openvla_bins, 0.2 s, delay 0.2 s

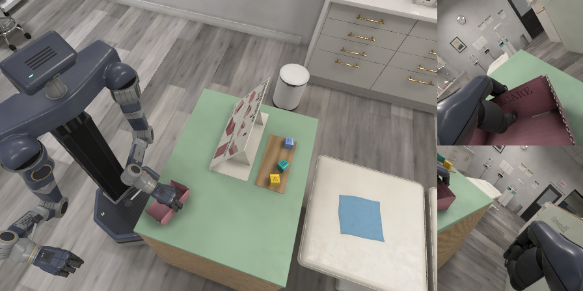R -488 411 983, 39 55 73, 89 -2 -46, 0, tips 22 45 81, 17 49 125, 6 43 75, -10 41 66, -23 39 60. L -187 269 1201, 34 62 71, -86 -11 51, 3, tips 15 -39 123, 23 -56 124, 6 -60 125, -10 -42 56, -22 -42 51. Base. Camera 1209, 2 -52 -86

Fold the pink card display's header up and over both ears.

156 112 140 130 113 104 0 128 128 128 128 128 128 128 128 128 128 128 128 128 128 128 127 128 129 125 131 126 0 128 129 129 127 129 128 128 128 128 128 128 128 128 128 128 128 128 128
